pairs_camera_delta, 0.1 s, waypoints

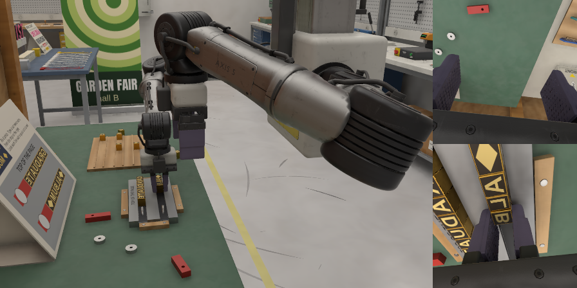R -157 115 1198, 1 94 33, 98 -7 18, 19. L -48 -6 730, 0 94 34, 19 33 -92, 94. Base. Camera 551, 0 -94 -34

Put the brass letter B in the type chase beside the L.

R: position x=+0 y=+0 z=+2 rotation rx=+0.2 ry=+0.0 rz=+0.0 grip=+14 | L: position x=+0 y=+0 z=+0 | base forward=+1 left=+0 turn_left=+0.0
